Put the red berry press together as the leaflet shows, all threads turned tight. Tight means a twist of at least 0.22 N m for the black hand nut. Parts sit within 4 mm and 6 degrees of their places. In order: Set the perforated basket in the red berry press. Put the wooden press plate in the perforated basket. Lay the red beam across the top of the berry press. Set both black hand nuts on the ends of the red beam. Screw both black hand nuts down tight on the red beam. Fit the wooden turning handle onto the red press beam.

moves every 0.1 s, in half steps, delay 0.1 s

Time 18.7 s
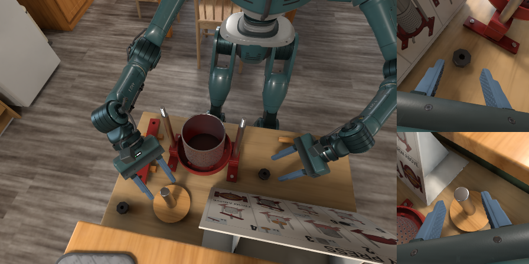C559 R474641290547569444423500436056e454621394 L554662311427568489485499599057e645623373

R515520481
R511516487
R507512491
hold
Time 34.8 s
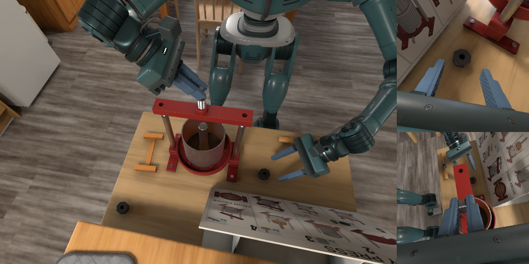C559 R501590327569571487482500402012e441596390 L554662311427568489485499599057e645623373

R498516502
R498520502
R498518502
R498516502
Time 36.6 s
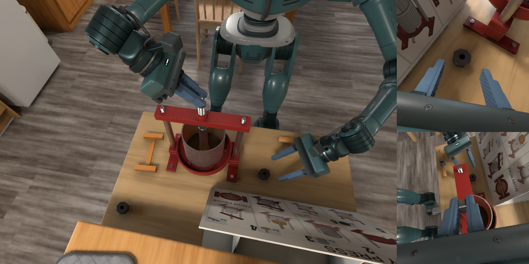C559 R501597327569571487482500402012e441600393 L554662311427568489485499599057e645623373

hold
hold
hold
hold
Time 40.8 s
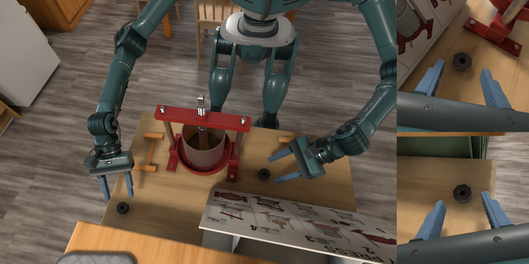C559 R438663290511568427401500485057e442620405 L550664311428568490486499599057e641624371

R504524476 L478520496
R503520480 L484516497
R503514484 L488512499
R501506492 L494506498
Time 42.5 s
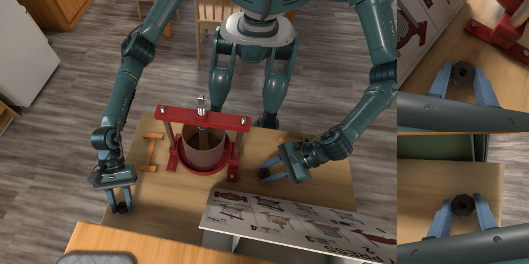C559 R439668283510568427401500486034e449619396 L544669310428569489486500599033e636626370

R510442533500502500500e461504547 L495436510500498500500
R513430549 L495418516500492500500
R516424559 L495408518500486500500
R516422563500502498500 L497404518502482500500
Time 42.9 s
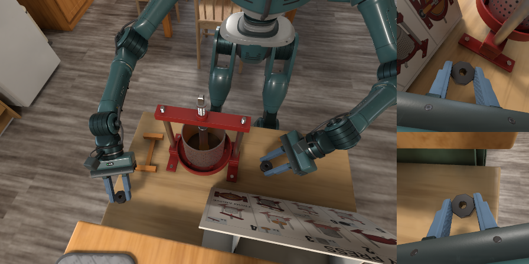C559 R441656290509567427401499487034e440619406 L543655312429569487483501598033e639622368

R517424565 L499402514502480502500
R519424567500502500500 L499402514500478502500
R519424567500502500500 L499404514500476500500
R517426567 L495404514502478500500
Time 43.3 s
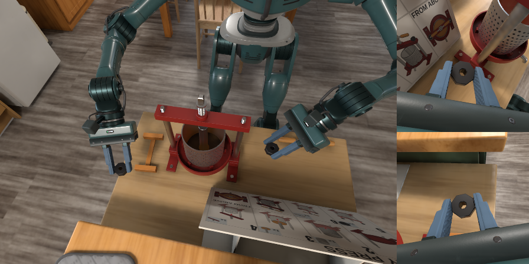C559 R445639305508567426401499488034e430614419 L543634315431568476467500595033e643615366

R519426567502502498500 L489406515502478500500
R523426567502504498500 L477410522500478500500
R525426566 L470416526500480500500
R531426566500502500500 L460434529500484500500
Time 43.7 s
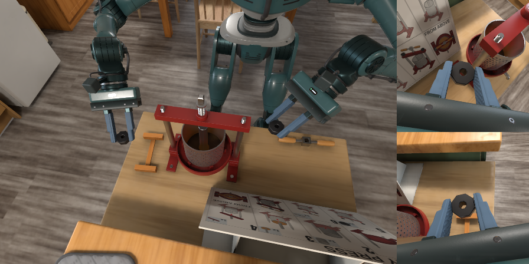C559 R450623320507568427400500490034e423607429 L540613319436569465451500587033e640608360

R538428564 L456454529500490500500
R552436555500502500500 L465474522500494500500
R565442546 L477486516
R572456529
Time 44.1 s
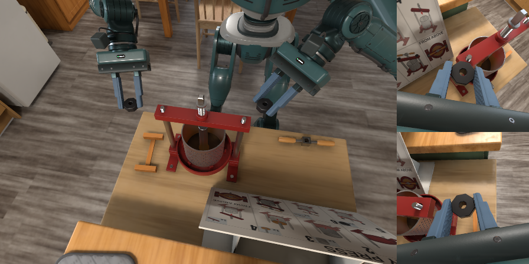C559 R458608334506567426400500492034e420599435 L532602325440569459444500583033e629603354

R571472515500500498500
R555484506 L500500500
R532492504500500500500
R514496501
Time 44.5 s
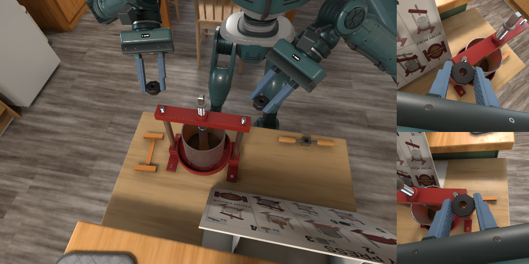C559 R472601339506567426400500493034e422601425 L531601326440569459443500582033e628602353

hold
hold
R500500500
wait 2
R501502492 L492502495
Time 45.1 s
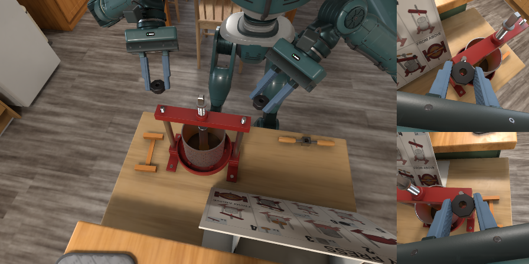C559 R474600339506567426400500493034e423601423 L531601326440569459444500583033e628602353

R505504482 L481504489
R506506470 L473506484
R506510466 L469508480
R506514470 L471512482
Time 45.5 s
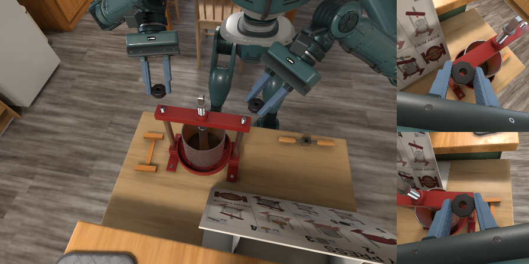C559 R475601335506568426400500493034e425603420 L527602324440569459444500583033e625602352

R505518480 L477516488500500502500
R503520490 L487518493
R502516498 L496518498
R500514500 L500514502
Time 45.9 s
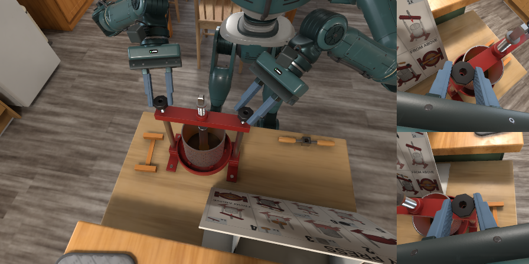C559 R476605330506567426400500493034e427605417 L522605321440568459444500583033e621604352

R500512500 L500516500
hold
hold
R500500500 L500500500500500500500
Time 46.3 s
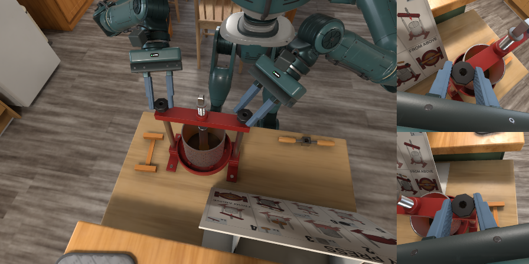C559 R476607330506567426400500493034e427606418 L522607321440568459444500583033e621605352

hold
hold
hold
R500500500500500500516 L500500500500500500516
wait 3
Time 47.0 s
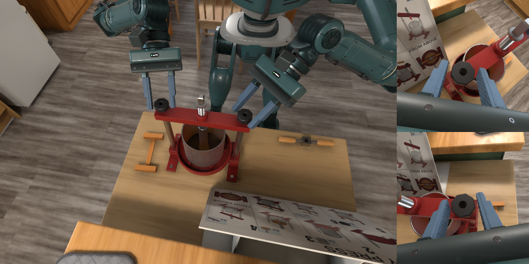C559 R476607330506567426400500493047e427606418 L522607321440568459444500583049e621605352

hold
hold
R500500500502498502500 L500502500502498498500
R502502500504490504500 L500504498508492495500
R502504500509480507500 L500504498513486491500
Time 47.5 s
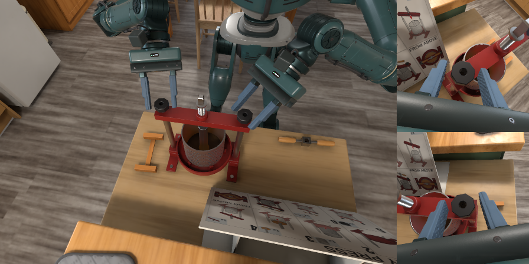C559 R476607330506568427400499491050e427606418 L522607321441569459443500582049e621605352

R502502502511474511500 L502502498519480487500
R502500502513470513500 L502500500521478485500
R502500502513468515500 L502502500521478485500
R502500502513468515500 L502502500523476484500
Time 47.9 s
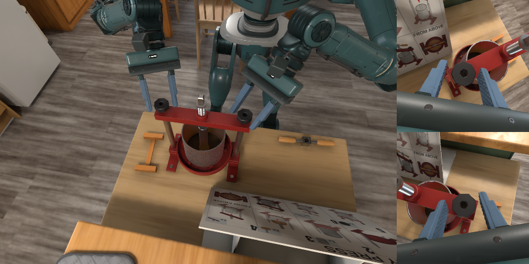C559 R476607331514575435405492470050e426603416 L522608321454580462431495572049e614601350

R504500502513470513500 L502502500523476486500
R502500502513470513500 L502502500521478487500
R502500502513468515500 L502502500521478485500
R500500502513468515500 L502502502523476484500e468464494
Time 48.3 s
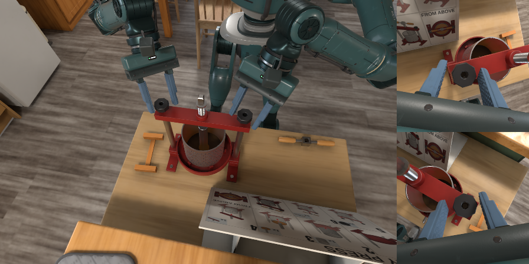C559 R477607331519583447416485448050e427601412 L523608321470590470418492557049e606596348

R500502502513468513500 L502502502523476484500e474454494
R500502502513470513500 L502502502521478485500e474454496
R500500502513470515500 L500502502521478485500e470456498
R500500502513468515500 L502502502523476484500e470458500
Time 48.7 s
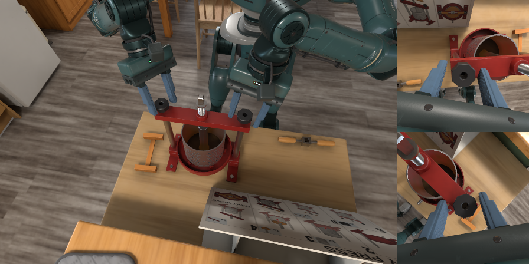C559 R477608331521589460433483428050e429598407 L523608321485597482408494540049e599587347

R500502502513468513500 L500504502523476486500e472460502
R500502502513470513500e507468479 L500504502519480487500
R498500502513470515500e501456484 L500502502515484489500e476472504
R498500502513470515500e501456486 L500502502511488491500
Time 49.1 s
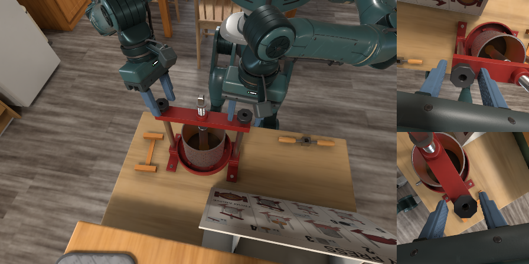C559 R477608332518595474455485412050e431593402 L523609322498600496403499523049e592579348

R498500502513468513500e503456486 L500500500506492496500e492486503
R498500502513468513500e505454486
R498500502513470515500e509456483
R496502500511470515500e509458483
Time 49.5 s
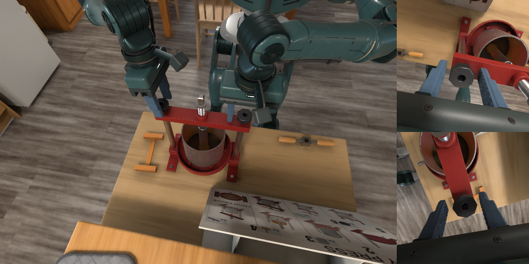C559 R477608332512599488479490403050e432583398 L523609322501600500402500518049e590575348

R496502500511470513500e511458485 Le500498500
R498500500513472513500e511458489
R498500500511476511500
R498500500507482508500
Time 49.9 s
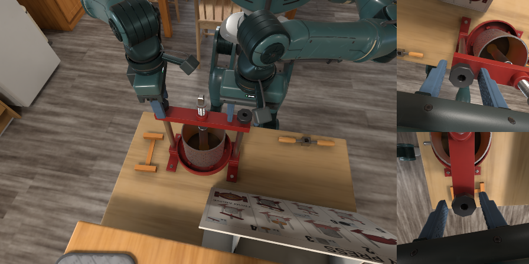C559 R476608332503600498502498400050e435574395 L523609322500600500402500518049e590575348

Re504494496
L500500500
R500500500
R500502500500500500500
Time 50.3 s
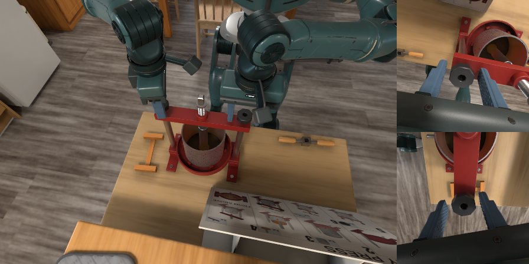C559 R476609332500600500508500400050e436572393 L523609322500600500402500518049e590575348

hold
hold
L500494502
R500500500500500500460 L502490504500500500460
R500500500500500500460 L502494502500500500460
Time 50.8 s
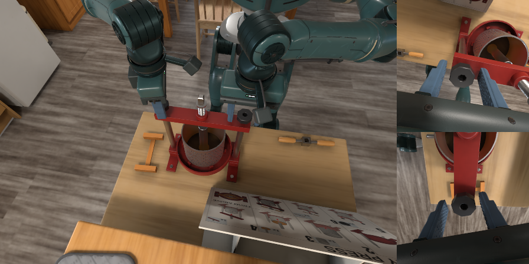C559 R476609332500600500508500400050e436572393 L523609322500600500402500518049e590574348

R500500500500500500460 L500498500500500500460
R500500500500500500463 L500500500500500500463
hold
hold
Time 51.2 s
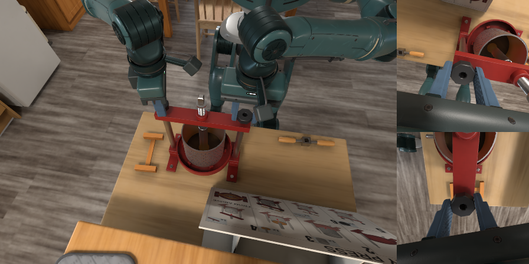C559 R476609332500600500508500400034e436572393 L524608322500600500402500518033e591574348

L500500500500508500500e500490500
L500500500500542500500e508476501
R500500502500508500500 L500500500500580500500
R500500502500546500500 L500500500500596500500
